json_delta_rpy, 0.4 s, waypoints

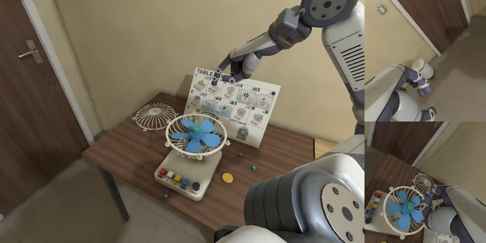R 279 -451 425, 0 0 -100, 100 0 0, 0, tips 33 78 94, 29 110 121, 5 41 64, -10 38 59, -22 37 54. L 280 450 426, 0 -1 -100, -100 0 0, 26, tips 15 -26 124, 24 -67 126, 6 -67 125, -10 -40 66, -22 -39 59. Base. Head -47 39. Camera 108 -62 645, 53 -57 -63, -73 -68 0

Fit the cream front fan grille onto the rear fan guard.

{"right": {"position": {"x": 0.1, "y": -0.2, "z": -0.1}, "rotation": {"roll": -0.1, "pitch": 0.0, "yaw": -0.1}, "middle": {"middle_x": 0.0, "middle_y": 0.0, "middle_z": -0.1}, "ring": {"ring_x": 0.0, "ring_y": 0.3, "ring_z": 0.3}, "little": {"little_x": 0.2, "little_y": 0.0, "little_z": -0.1}}, "left": {"position": {"x": 0.0, "y": -0.2, "z": 0.0}, "thumb": {"thumb_x": 0.0, "thumb_y": -0.1, "thumb_z": 0.0}, "middle": {"middle_x": -0.1, "middle_y": -0.4, "middle_z": -0.1}, "ring": {"ring_x": 0.0, "ring_y": 0.0, "ring_z": -0.1}, "little": {"little_x": 0.2, "little_y": 0.0, "little_z": 0.0}}, "base": {"forward": 0.0, "left": 0.0, "turn_left": -9.1}}
